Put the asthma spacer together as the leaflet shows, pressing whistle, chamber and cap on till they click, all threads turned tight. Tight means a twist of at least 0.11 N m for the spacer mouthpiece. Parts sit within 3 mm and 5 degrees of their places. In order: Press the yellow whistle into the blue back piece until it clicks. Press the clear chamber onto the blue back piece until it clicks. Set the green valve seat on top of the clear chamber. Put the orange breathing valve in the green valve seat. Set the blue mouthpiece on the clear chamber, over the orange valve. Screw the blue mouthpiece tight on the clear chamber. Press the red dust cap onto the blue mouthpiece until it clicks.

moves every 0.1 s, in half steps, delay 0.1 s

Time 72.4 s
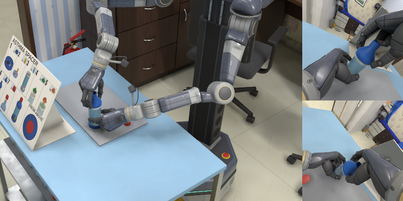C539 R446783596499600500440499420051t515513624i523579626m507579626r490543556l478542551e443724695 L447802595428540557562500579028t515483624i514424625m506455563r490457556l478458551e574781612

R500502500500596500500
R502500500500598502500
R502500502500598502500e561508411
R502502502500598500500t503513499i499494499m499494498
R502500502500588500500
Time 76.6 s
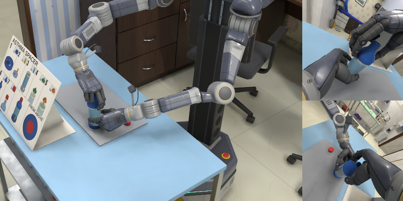C539 R446784596498600500567501425062t515508624i523585626m506585625r490540566l479539560e447735687 L446802595428540557562500579028t514483624i514424625m506455562r490457556l478458551e574780611

R502498502500504500500t500505500i500496500m500495500e498492500
R502498500500506500500t500499500i500495500m500495500
R502498500500512500500t500499500i500495500m500495500
R502500502500540500500i500495500m500501500
R500500502498570502500t500502500i500499500m500499500
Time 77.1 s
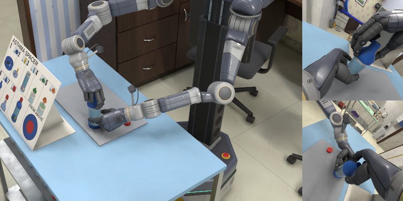C539 R446784596498600500559501419055t515509624i523579626m506579626r490540566l479539560e446734689 L446802595428540557562500579028t514483624i514424625m506455563r490457556l478458551e574780611

R499500504498580502500t500508499i500499499m500497499r500500499l500500499e477478549
R502500502498578500500t501511499i500496499m500494498r500500497l500500497
R502500500498576498500t501511499i499494499m500493498l501500497
R502498500498574498500t500511500i499492500m500492499r500500497
R504498501498574500500t500511499r500500497l501501498
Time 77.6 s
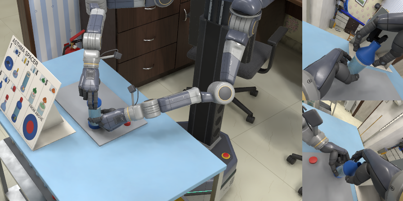C539 R446784596498600500492500400052t515512624i524579625m506579625r490540563l479539557e441728700 L446802595428540557562500579028t514483624i514424625m506455562r490457556l478458551e574780611

R504500501498576500500l501500498
R502500500498584500500t501512499r500500497l500500498
R502500500500590500500l500500498
R502500500500594500500r500501497l500500498e534494428
R502500500498598500500
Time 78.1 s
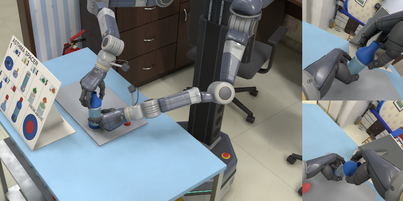C539 R446784596498600500425499434052t514512624i524578626m506579626r490540559l479540554e444721691 L446802595428540557562500579028t514483624i514424625m506455563r490457556l478458551e574780611

R502500500498600500500t502512499r500501498l500501498e554504413
R504498503500598500500
R504498503500598500500
R504500503500584500500r499501499l500501499
R506500503500546498500
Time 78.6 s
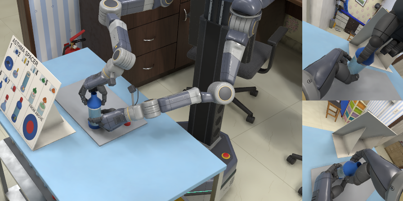C539 R446784596498600500403498524052t515511624i524578626m506578626r490541557l478541552e462724667 L447802595428540557562500579028t514483624i514424625m506455562r490457556l478458551e574780611

R506500503500514498500
hold
Lt501471493
R502500500500504500500t501507500i500496499m500496499
R502498500500510500500t500501500i500499500m500499500
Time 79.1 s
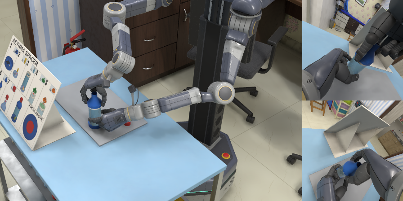C539 R446784596498600500405498531052t515511624i524578626m506578626r490542556l478542551e464725665 L447802595428540557562500579028t514483624i514424625m506455563r490457556l478458551e574780611

R504498503500514500500t500499500i500501500m500501500
Rt500498500i500503500m500502500
R502500502500486500500t500496500i500503500m500503500e489492507
R500500500500444500500t500494500i499507500m500507500r500499501l500499501
R498498502502412500500t500498500i499507500r500500502l500500503
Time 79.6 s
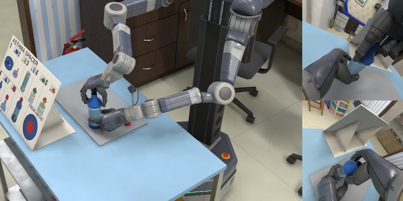C539 R446784596498600500404498527059t515508624i524582626m506582626r490542556l478542551e464724664 L447802595428540557562500579028t514483624i514424625m506455562r490457556l478458551e574780611

R499498504502400500500i500504499m500504499r500499506l500499504e433482578
R501500504502400498500i500500499m500500499r500499505
R501500504502400498500r500500503l501497504e446498585
R500500502500400500500i500499500r500500502l501498503
R500498500500406500500r500500502l501499503e468508570
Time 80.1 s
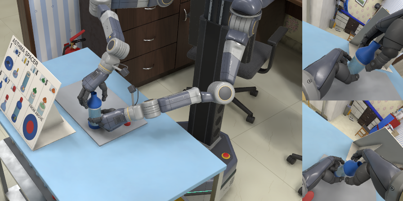C539 R446784596498600501421499439065t515507624i523586625m506587625r490541562l478539557e447721685 L446802595428540557562500579028t514483624i514424625m506455563r490457556l478458551e574780611

R500498500500412498500r500500502e478502556
R500498500500418500500r500500502
R498498500500424500500r500500502l500500501
R500500500500428500500
R500498502500428500500e502542498
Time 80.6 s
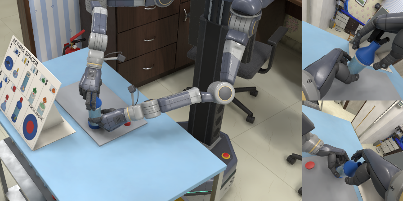C539 R446784596498600500494500400064t515507624i523586625m506587625r490541566l478539559e441727700 L446802595428540557562500579028t514483624i514425625m506455563r490457556l478458551e574780611

R500500502502426500500
R502500500502422500500
R502500500502414500500
R502498500500420500500e532504430
R504498501500452500500
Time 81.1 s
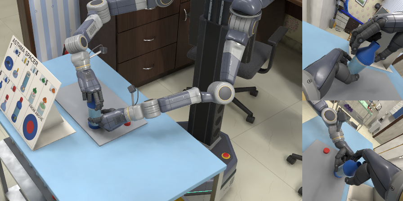C539 R446784596499600500557501418064t515507624i523586625m506587625r490541566l478539560e445735692 L446802595428540557562500579028t514483624i514425625m506455563r490457556l478458551e574780611

hold
hold
hold
hold
R502500500500502502500t500505500i500494500m500495500
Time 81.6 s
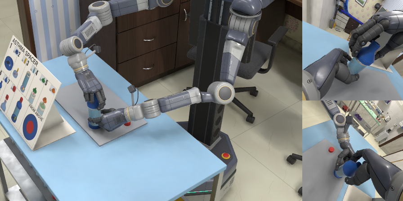C539 R446784596499600500567501426064t515507624i523586625m506587625r490541566l478539560e447734687 L446802595428540557562500579028t514483624i514425625m506455563r490457556l478458551e574780611

R502500502500504502500
R502500502500506500500t500505500i500495500m500495500 Lt500470492
Rt500504500i500495500m500495500
R502498502498504500500t500499500i500495500m500495500
R502498502498510500500t501500500i500500501m500500501
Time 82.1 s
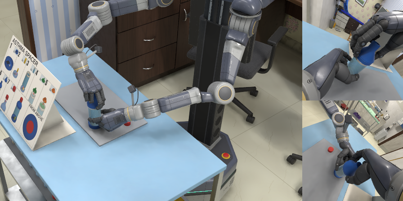C539 R446784596498600500565501424054t514511624i524580625m506580625r490541566l478539560e447734688 L446802595428540557562500579028t514483624i514424625m506455562r490457556l478458551e574780611

R500500502500540500500t501506500i500499500m500499500
R500500502500572500500t501511499i500497499m500498499r500500497l501501498e477490553
R502500502498580500500t501513499i499494499m500495498
R504498503498576500500t501511499r500500497l501501497
R504498501498574500500t501511499i499492500m500493499r500500497e492454515
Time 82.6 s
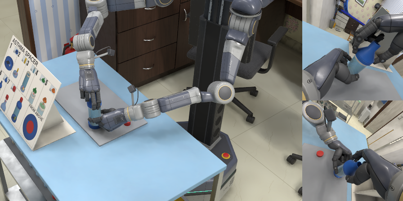C539 R446784596498600500520500402052t514513624i524580625m506580625r490541563l479540558e442732698 L446802595428540557562500579028t514483624i514424625m506455562r490457556l478458551e574780611

R502500498498574500500l501500498
R502498500498572500500r500500497l500500498
R504498501498576500500i499493499l500500498
R504500501498582498500t502512499m500494499r500501497l500500498
R502500500498588498500
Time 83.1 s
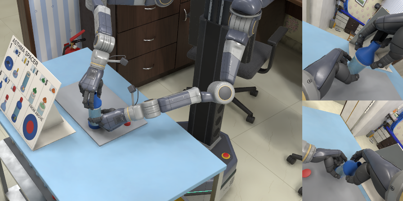C539 R446784596498600500452499412051t514513624i524579626m506579625r490541560l479540554e442721697 L446802595428540557562500579028t514483624i514425625m506455562r490457556l478458551e574780611

R502500500500594500500r500501497l500501498
R502498498500598500500e546498413
R502498498498600500500
R502498500498600502500r500501499l500501499
R502498502500600500500e570520417
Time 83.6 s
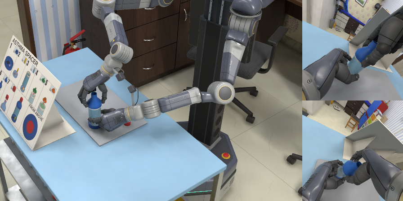C539 R446784596499600500402498481051t514513624i524579625m506579625r490542556l478541552e451720679 L447802595428540557562500579028t514483624i514424625m506455562r490457556l478458551e574780611

R504500503500586500500
R504498503500550500500
R504498503
hold
hold
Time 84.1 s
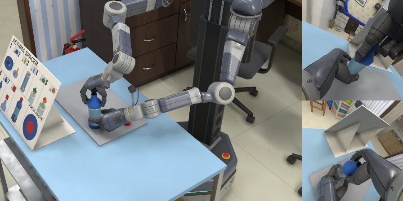C539 R446784596498600500405498530051t514513624i524579625m506579625r490542556l478542551e464723665 L447802595428540557562500579028t514483624i514424625m506455562r490457556l478458551e574780611

R502500502500508500500t501508499i499495499m500496499
R502498502500514500500t500502500i500499500m500499500
R502498502500512500500t500499500i500501500m500501500
R502498500500498500500t500498500i500502500m500502500
R502498500500458500500t500497500i500503500m500503500e468486530
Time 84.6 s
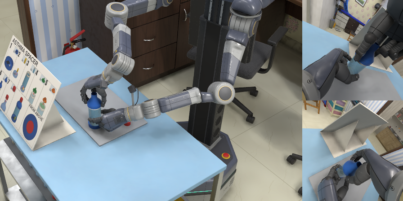C539 R446784596498600500407498537054t514511624i524581625m506581626r490542556l478542551e465724663 L447802595428540557562500579028t514483624i514424625m506455563r490457556l478458551e574780611

R500498502502418500500t501495500i500505500m500505500r500500501l500500501
R499500506502402500500t501496500m500505500r500500503l501498503e431480575
R501500504502400500500t501498500m500503500r500499503l500499503
R502500502502398498500r500498507l501498505e444492585
R502498500500398498500
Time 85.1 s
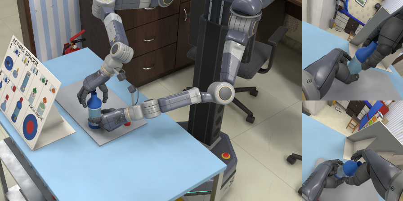C539 R446784596498600501408499460064t515507624i524586625m506587626r490542559l478540554e451720679 L446802595428540557562500579028t514483624i514424625m506455562r490457556l478458551e574780611

R500498502500404500500r500500504l500500503e464504572
R500500502500410500500r500500502l500500502e476500557
R500498500500416500500r500500502l500500502
R500498500500424498500
R500498500500428498500e494542517
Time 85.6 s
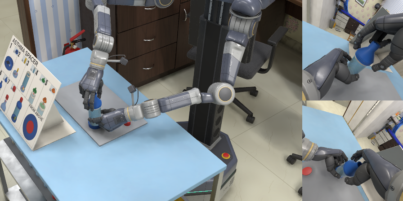C539 R446784596498600500471500404064t515507624i524586625m506587626r490540565l478539559e442720697 L446802595428540557562500579028t514483624i514424625m506455562r490457556l478458551e574781611

R500500502500428500500
R502500500500426500500
R502500500502424500500
R502500500502418502500e522526444
R502500500502414502500
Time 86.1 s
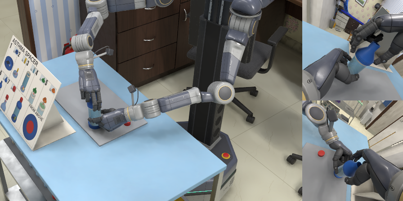C539 R446784596499600500538501408064t515507624i524586625m506587626r490540566l478539559e443732697 L446802595428540557562500579028t514483624i514424625m506455563r490457556l478458551e574780611

R502498500500442500500
R504498503500476500500
R499498504500496502500
R500498502
Rt500504500i500497500m500497500
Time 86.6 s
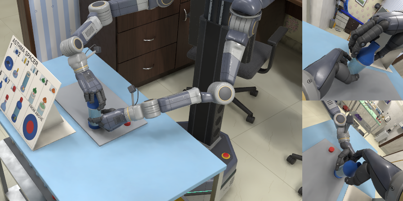C539 R446784596498600500567501426064t515507624i524586625m506587626r490540566l478539559e447734687 L446802595428540557562500579028t514483624i514424625m506455563r490457556l478458551e574780611

R502500500500502500500t500506500i500495500m500495500
R502500500500504500500i500495500m500495500
R502498502500504500500t500505500i500495500m500495500
R502498502500504500500t500499500i500495500m500495500
R502500502500506500500i500499500m500495500
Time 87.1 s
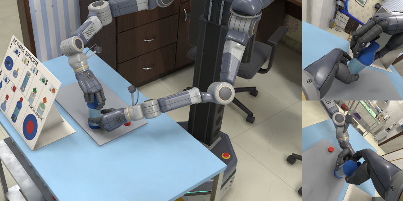C539 R446784596498600500566501424054t515511624i524580625m506580626r490540566l478539559e447734688 L446802595428540557562500579028t514483624i514424625m506455562r490457556l478458551e574780611

R502500502500510500500t500503500m500499500
R500500502500536502500t501510500i499498500m500499499r500500499l501500499e485494532
R500500502500568502500t501514499i499495499m500496498r500500497l501500497
R502498502498580500500m500495499
R502498500496576499500t501512499i499493499m500493499r500500497l501500497e485464534
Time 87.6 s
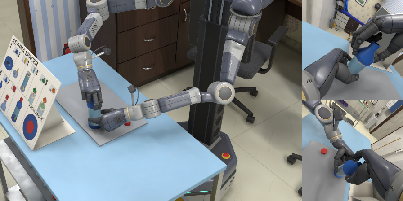C539 R446784596497600501535502406052t515513624i524580625m506580625r490540564l479539557e443733695 L446802595428540557562500579028t514483624i514424625m506455562r490457556l478458551e574780611

R504500501498574500500r500500497l501500498
R504500501498572500500l500500498
R504500501498572498500r500500497l500500498e504482486
R502500500498576498500e508502475
R502500500498582500500i500493500r499501497l500501498
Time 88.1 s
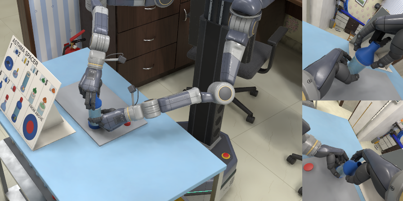C539 R446785596498600500468500405052t514513624i524580625m506579625r491540560l479539554e441723699 L447802595428540557562500579028t514483624i514424625m506455562r490457556l478458551e574780611

R502500500498588500500
R502500500498594500500e532490430
R502500498500598500500r500501498l500501499
R502500500500600500500e552504414
R502500500500600500500
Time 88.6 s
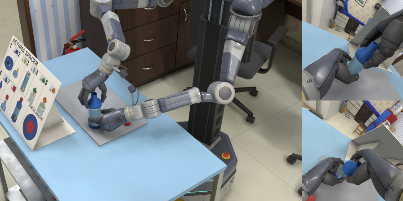C539 R446785596499600500408499462051t514513624i524579626m506579625r490541557l478541552e448721684 L447802595428540557562500579028t514483624i514424625m506455562r490457556l478458551e574780611

R502498500500600502500i499494499r500502499l500501499
R504500503500590500500e571514423
R503500505500554500500
hold
Rt503512499
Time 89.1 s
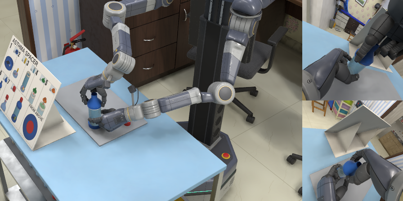C539 R446785596498600500405498530052t514513624i524579625m506579625r490543556l478542551e463724665 L447802595428540557562500579028t514483624i514424625m506455562r490457556l478458551e574780611

hold
R502498502500504500500t502509499i500496499m500496499
R502498500500510500500t500503500i500499500m500499500
R502500500500514500500t499499500i500501500m500501500
Rt499498500i500502500m500502500
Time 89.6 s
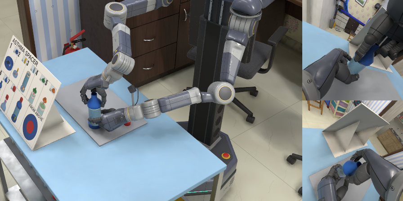C539 R446785596499600500406499534053t514512624i524580625m506580626r490543556l478542551e464724664 L447802595428540557562500579028t514483624i514424625m506455562r490457556l478458551e574780611

R502498502500494500500t500496500i500503500m500503500
R500498502500454500500t500495500i500504500m500505500
R500498502502416500500t501496500i500504500m500505500r500499502l500499501e434486566
R499500504502400500500t501498500m500503500r500498506l501498505
R501500504502398500500t501500500r500498504l500498504e438486580
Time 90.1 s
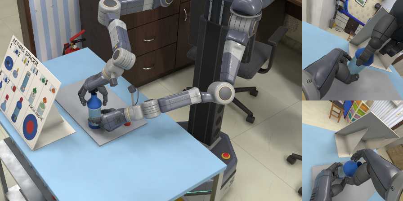C539 R446785596498600501400499495064t514507624i524585625m506586626r490543557l478541551e458723671 L446802595428540557562500579028t514483624i514424625m506455562r490457556l478458551e574780611

R502500502500400500500r500498506l501498506
R502500502500400500500r500499505e455500581
R502500502500404498500l501500504
R500498502502410498500l500500502e476506559
R500498500500418500500r500500501l500500501e486508541
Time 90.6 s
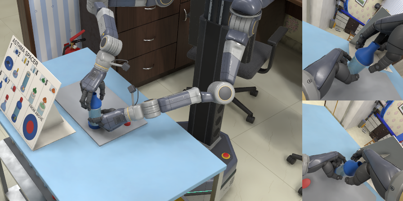C539 R446785596498600501444500417064t515507624i524586625m506587626r490540565l479539559e444722693 L446802595428540557562500579028t514483624i514424625m506455562r490457556l478458551e574780611

R500496498500424500500r500500501
R500498500500426498500
R500500500500428500500
R500500500500428500500
R502500500502424500500e515532464
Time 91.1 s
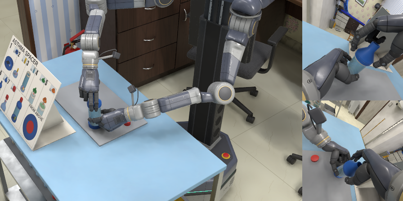C539 R446785596498600500518500402064t515507624i524586625m506587626r490540566l479539559e442732698 L446802595428540557562500579028t514483624i514424625m506455563r490457556l478458551e574780611

R502500502502416502500
R502498500500416502500
R504498501500444500500
hold
hold
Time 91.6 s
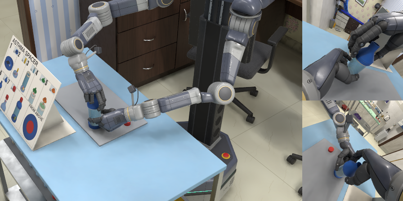C539 R446785596498600500567501426064t515507624i524586625m506587626r490540566l479539559e447735687 L446802595428540557562500579028t514483624i514424625m506455562r490457556l478458551e574780611

hold
hold
hold
R502500502500502500500t500505500i500495500m500495500
R502500502500504500500
R502500502500504500500t500505500i500495500m500495500
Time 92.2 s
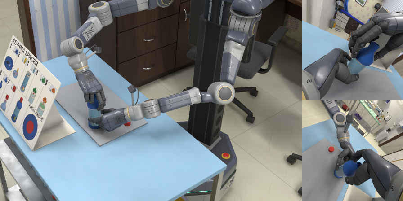C539 R446785596498600500566501425059t515509624i524584625m506584626r490540566l479539559e447735687 L446802595428540557562500579028t514483624i514424625m506455562r490457556l478458551e574780611

R502498500500504500500t500504500i500495500m500495500
R502498500500504500500t500499500i500495500m500495500
R502498502500510500500i500495500m500498500
R500500502500540502500t501507500i499498500m500497499e483494534
R500500502498572502500t502516498i499496499m500495498r500500497l501500498
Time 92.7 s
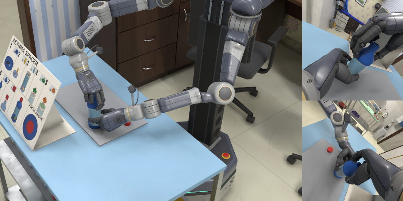C539 R446785596498600501554502416054t514510624i524578625m506579626r490540566l479539559e445734691 L446802595428540557562500579028t514483624i514424625m506455562r490457556l478458551e574780611

R499500504498580500500t502522497i499493499m500492498
R502500502498576500500t501519497i499491499r500500497l501500497e486462530
R502498500498574500500t501519498i499489499m500489498r500500497l501500497
R504498501498574500500r500500497e500468500
R504500501498572500500r500500497l500500498e504494488
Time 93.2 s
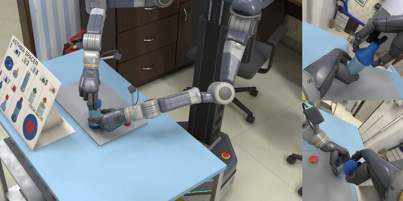C539 R446785596497600500493500400051t515513624i524579625m507580625r490540562l479539556e441727700 L446802595428540557562500579028t514483624i514424625m506455563r490457556l478458551e574780611

R502500500498576500500t501519497r500500497l500500498
R502500500498582500500
R502500500498588500500r500501498l500501498
R502500500498594500500e532494428
R500500500500598500500
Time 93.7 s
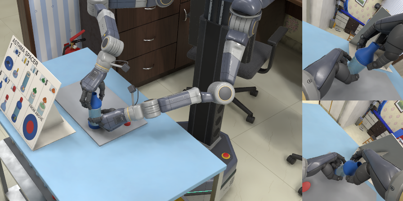C539 R446785596498600500426499432051t514513624i524579625m507579626r491541558l479540553e444724692 L446802595428540557562500579028t514483624i514424625m506455562r490457556l478458551e574780611

R502498500500600500500t502519497r499501499l500501499e554502413
R502498500498600500500
R502498500498598500500
R504498503500586500500t506520497m499489497r500501499l500501499e571512423
R503498505500552500500
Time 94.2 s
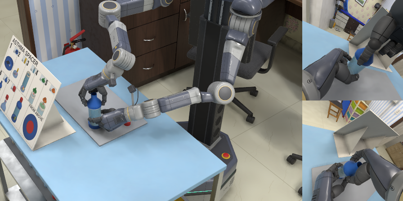C539 R446785595499600500401499516050t509513624i525577625m507580626r490542557l478541552e458726671 L446802595428540557562500578028t514483624i514424625m506455562r490457556l478458551e574780611

R503498505t511519498m498487497r500501499
Rt513519498
L502504498
Rt509513499i498495499m500492498
Rt501503500i499499500m500498500
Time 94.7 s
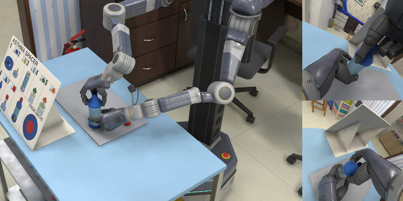C539 R446785596498600500404498529050t510513624i526577625m506580626r490543556l478542551e463726666 L447802596429540558563500578028t512482624i515424625m506455562r490457556l478458551e574780611

Rt499499500i500501500m500501500
Rt499498500i500502500m500502500
Rt500497500i500503500m500504500
Rt501495500i500506500m500505500r500499501l500500501 Lt503471492
Rt503496500i499507500r500499504l500498504
